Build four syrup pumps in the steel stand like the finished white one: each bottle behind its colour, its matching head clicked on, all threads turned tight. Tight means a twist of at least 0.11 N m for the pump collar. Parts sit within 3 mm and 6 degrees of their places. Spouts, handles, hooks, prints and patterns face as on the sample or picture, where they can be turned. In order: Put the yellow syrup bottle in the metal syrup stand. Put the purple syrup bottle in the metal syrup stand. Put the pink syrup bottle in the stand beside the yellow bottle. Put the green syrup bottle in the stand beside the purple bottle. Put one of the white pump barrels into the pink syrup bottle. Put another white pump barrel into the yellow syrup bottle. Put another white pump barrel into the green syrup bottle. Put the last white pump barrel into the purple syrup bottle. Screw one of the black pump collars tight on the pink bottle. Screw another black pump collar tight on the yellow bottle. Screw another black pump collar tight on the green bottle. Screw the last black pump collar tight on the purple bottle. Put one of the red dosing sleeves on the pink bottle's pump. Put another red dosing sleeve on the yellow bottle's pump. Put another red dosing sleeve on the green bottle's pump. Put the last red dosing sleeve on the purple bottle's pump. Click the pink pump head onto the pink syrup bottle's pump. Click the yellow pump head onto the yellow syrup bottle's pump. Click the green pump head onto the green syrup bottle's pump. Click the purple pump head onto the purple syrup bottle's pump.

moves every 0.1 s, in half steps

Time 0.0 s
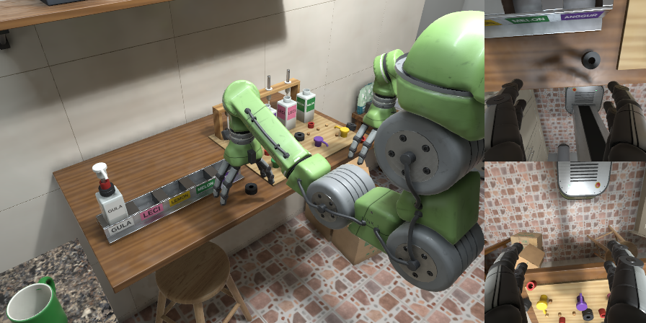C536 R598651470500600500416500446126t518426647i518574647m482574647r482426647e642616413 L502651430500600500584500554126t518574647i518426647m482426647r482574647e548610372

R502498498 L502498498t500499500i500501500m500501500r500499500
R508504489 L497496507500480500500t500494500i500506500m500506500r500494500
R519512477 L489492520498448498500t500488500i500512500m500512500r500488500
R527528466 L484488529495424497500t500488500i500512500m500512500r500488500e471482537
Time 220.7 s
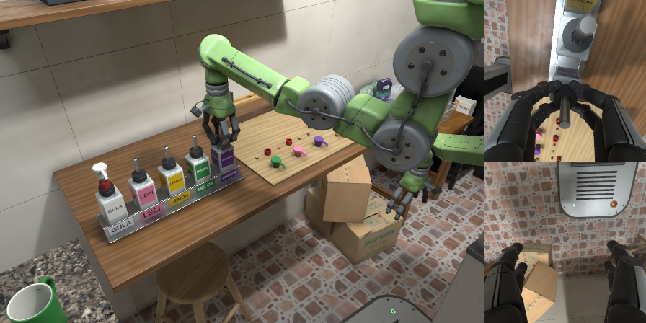C536 R643720483500600500416500446126t518426647i518574647m482574647r482426647e683621428 L486636464500600499435500576009t519512645i518487645m482487645r482513645e548587421

L502498500502604500500e500498500
L504498497500602500500
L504498497500592500500
L502496500500580500500
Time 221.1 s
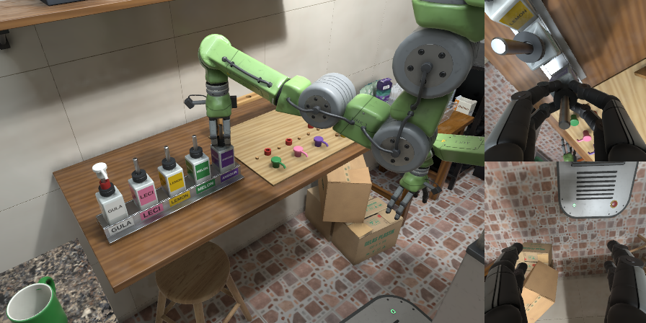C536 R643720483500600500416500446126t518426647i518574647m482574647r482426647e684622428 L486636464500600500503500600009t519512645i518487645m482487645r482513645e549585421

L502498500500560500500
L504498499500544500500
L504498497500536500500
L502498498500536500500
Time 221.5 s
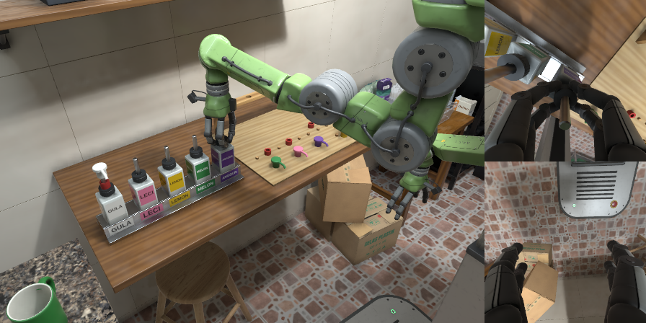C536 R643720483500600500416500446126t518426647i518574647m482574647r482426647e684622428 L486636464499600500539501592009t519512645i518487645m482487645r482513645e549584421

L502498498500534500500
L502498500500534500500
L504498499500534500500
L502498500500534500500
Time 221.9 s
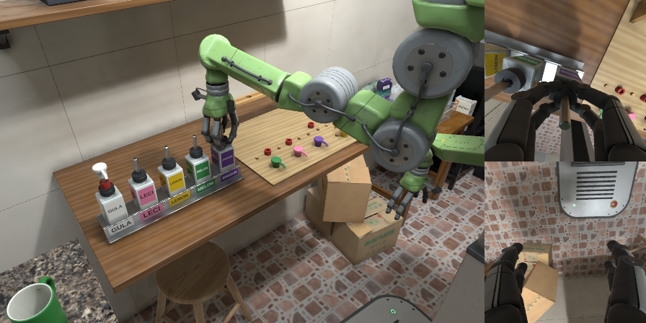C536 R643720483500600500416500446126t518426647i518574647m482574647r482426647e684622428 L486636464499600500559501581009t519512645i518487645m482487645r482513645e549582420

L502498498500534500500
L502498498500534498500
L504498497500522500500
Le495542505
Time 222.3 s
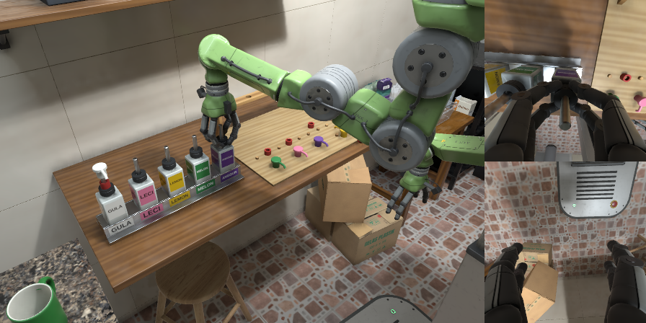C536 R643720483500600500416500446126t518426647i518574647m482574647r482426647e684622428 L486636464499600500577501564009t519512645i518487645m482487645r482513645e549581420

L504498499500500500500
L502498500
hold
Lt499486494i500521490m500521490r500478490
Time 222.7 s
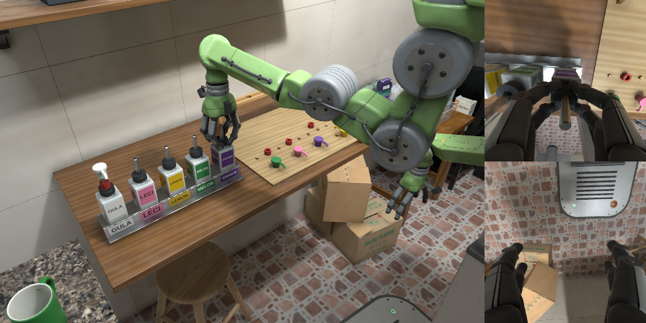C536 R643720483500600500416500446126t518426647i518574647m482574647r482426647e684622428 L486636464499600500577501564009t519512645i518487645m482487645r482513645e549581420

Lt500495498i500507497m500507497r500492497
Lt500501500i500499500m500499500r500501500
Lt500501500i500499500m500499500r500501500
Lt500502500i500499500m500499500r500501500
Lt500502500i500499500m500499500r500501500
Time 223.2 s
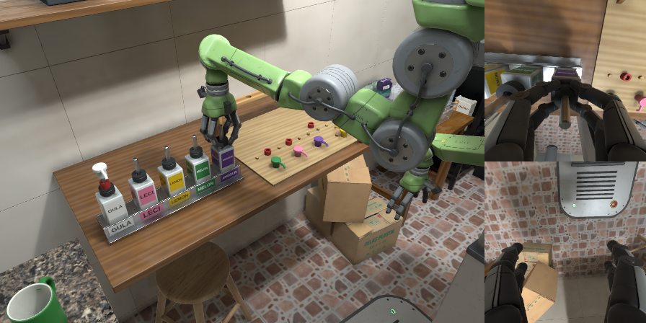C536 R643720483500600500416500446126t518426647i518574647m482574647r482426647e684622428 L486636464500600500577501564014t519515646i518485646m482484645r482516646e549581420

Lt500506500i500494500m500494500r500505500
Lt499508500i500492500m500492500r500507500
Lt499507501i500492501m500492501r500507501
Li500496501m500496501r500504501
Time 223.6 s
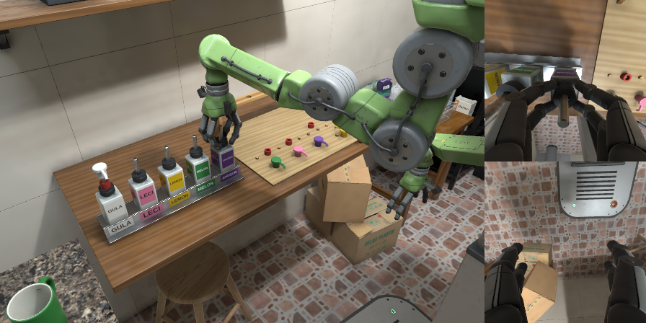C536 R643720483500600500416500446126t518426647i518574647m482574647r482426647e684622428 L486636464500600500577501564028t519522646i518478646m482478646r482522646e549581420

Lt500501501
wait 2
Lt500499500i500502500m500501500r500498500
Lt500493498i500510497m500510497r500489497
Lt500498500i500502500m500502500r500498500
Lt500494498i500508497m500507498r500492497
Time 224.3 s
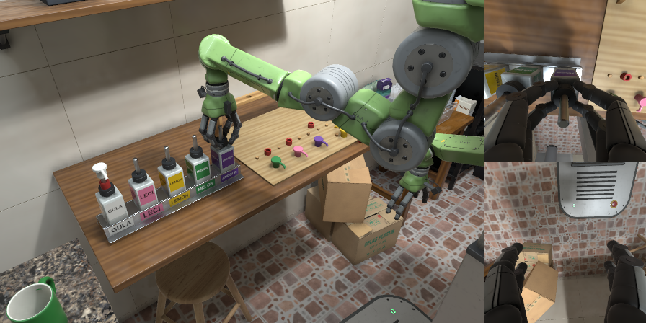C536 R643720483500600500416500446126t518426647i518574647m482574647r482426647e684622428 L486636464500600500577501564021t519519646i518482645m482482645r482517646e549581420

L502498498500488500500t500498499i500504499r500496499
Re500498500 L502498498500468500500t499500500i500501500m500501500r500500499e498522500
L502498498500444500500t500505501i500494501m500495501r500506501
L502498500500418500500t500506502i500493502m500493502r500508502
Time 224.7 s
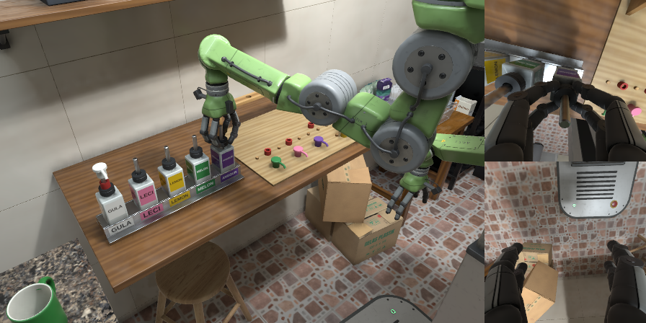C536 R643720483500600500416500446126t518426647i518574647m482574647r482426647e683621428 L486636464500600500561500579020t518519646i518483645m482482645r482517645e548585421

L502498500500404500500i500493502
L502500500500400500500i500496501
L502500498500400502500t500501500r500501500
L502498498500398502500
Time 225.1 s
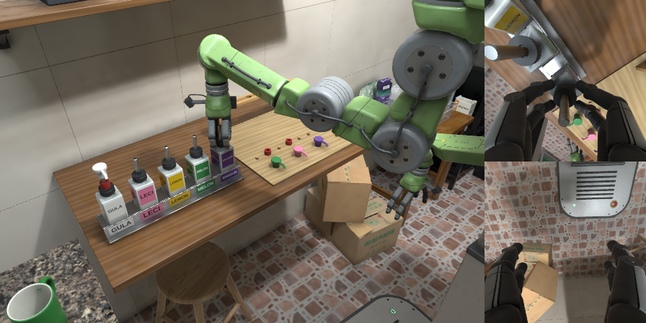C536 R643720483500600500416500446126t518426647i518574647m482574647r482426647e683621428 L485636464500600500494500600031t518523647i518476647m482477647r482523647e548589421

L502498498500398500500
L502498500500400500500
L502498500500410500500t500498499i500503499m500503499r500497499
L502500498500432500500t500490497i500514496m500513496r500487496
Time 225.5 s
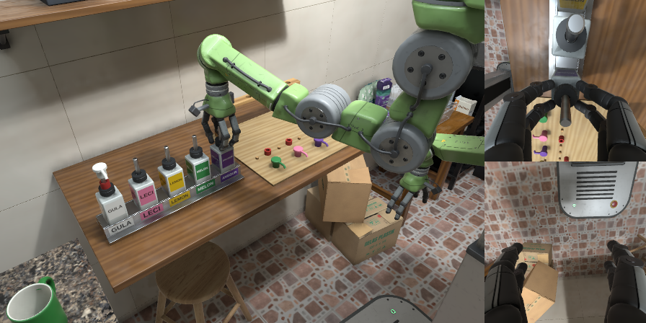C536 R643720483500600500416500446126t518426647i518574647m482574647r482426647e683621428 L486636464500600500429500571031t518523647i518476647m482477647r482523646e547593422

L500498498500458500500t500497499i500504499m500504499r500497499
L502498498500482500500t500491497i500514496m500513496r500487496
L502498500t500504502i500495502m500495502r500505502
Li500494503m500494503r500506503
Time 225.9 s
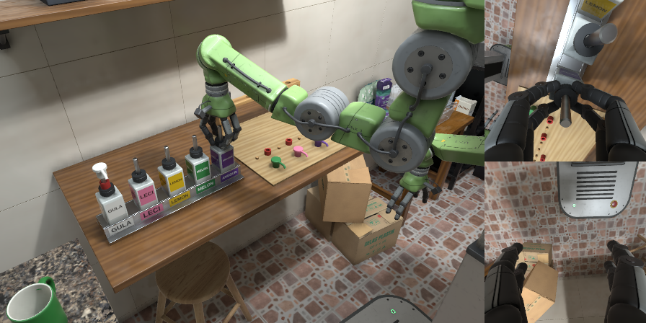C536 R643720483500600500416500446126t518426647i518574647m482574647r482426647e683621428 L485637464500600500417500556016t518517645i518485645m482485644r482516644e547594422

Lt500497500i500506499m500506499r500494499
Lt500485494i500522491m500522491r500478491
Lt500477489i500533483m500533483r500467483
Lt500480491i500528485m500527486r500473486
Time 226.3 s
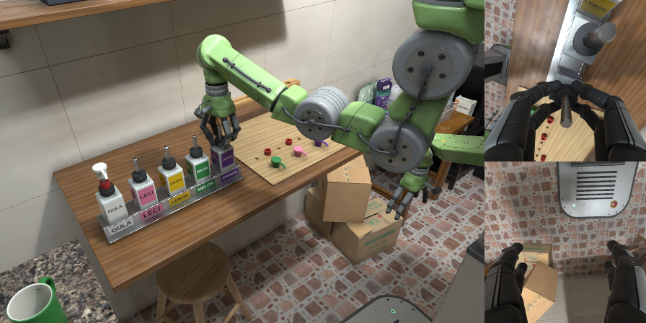C536 R643720483500600500416500446126t518426647i518574647m482574647r482426647e683621428 L485637464500600500417500556011t519515644i518487645m482488644r482513644e547594422

L502498498500508500500t499482492
L502498498500524500500
L502498498500534500500
L504498499500538502500
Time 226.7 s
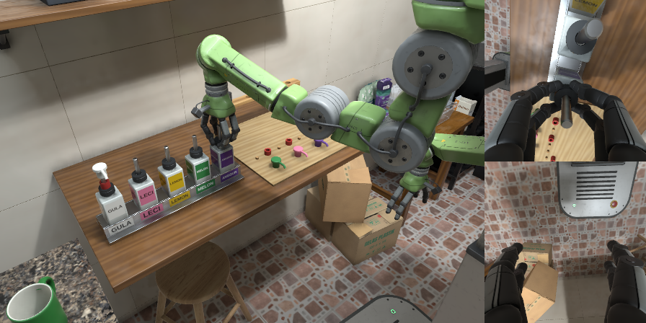C536 R643720483500600500416500446126t518426647i518574647m482574647r482426647e683621428 L485637464500600500424500565009t519513644i518488644m482489644r482513644e547593422

L504498499500540502500
L502498498500540500500
L502498498500538500500
L502496500500538500500
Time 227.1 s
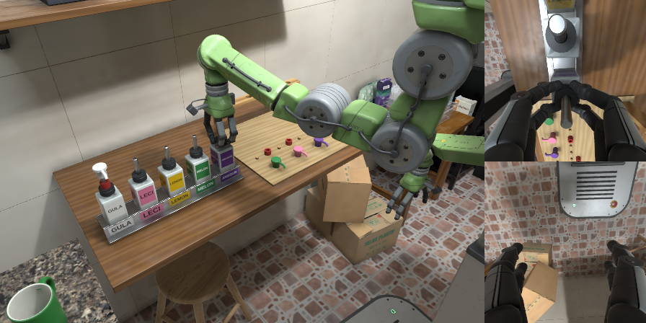C536 R643720483500600500416500446126t518426647i518574647m482574647r482426647e683621428 L485637464499600500449500586009t519513644i518488644m482489644r482513644e547592421

L502498500500530500500
hold
L502498498500504500500
hold
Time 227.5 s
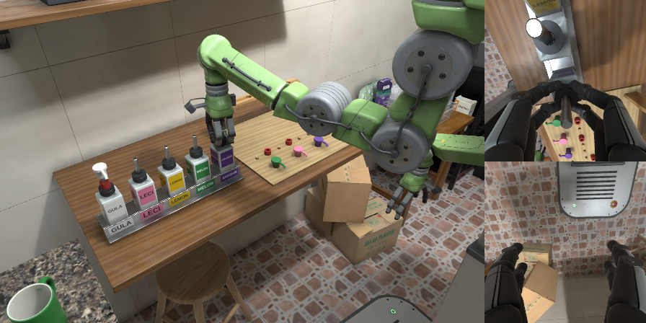C536 R643720483500600500416500446126t518426647i518574647m482574647r482426647e683621428 L485637464500600500461500592009t519513644i518488644m482489644r482513644e547591421

hold
hold
L504498499500516500500
L504498499500532500500
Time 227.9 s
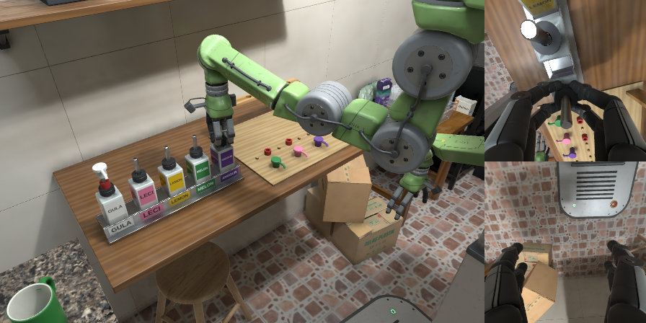C536 R643720483500600500416500446126t518426647i518574647m482574647r482426647e683621428 L485637464500600500468500595009t519513644i518488644m482489644r482513644e547591421

L502498498500538500500
L502498498500538500500
L502498500500540500500
L502498500500540500500
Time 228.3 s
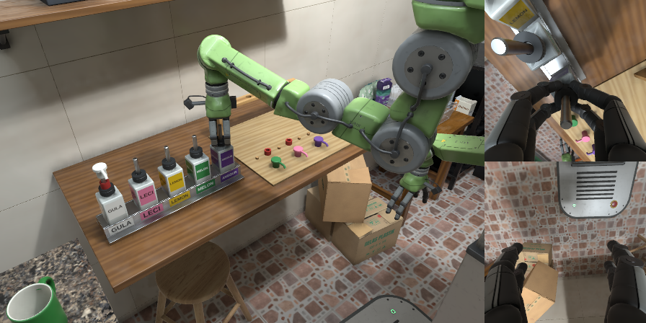C536 R643720483500600500416500446126t518426647i518574647m482574647r482426647e683621428 L485637464500600500493500600009t519513644i518488644m482489644r482513644e548589421

L502498498500538500500
L502496498500536500500
L502496498500524500500
L502498500
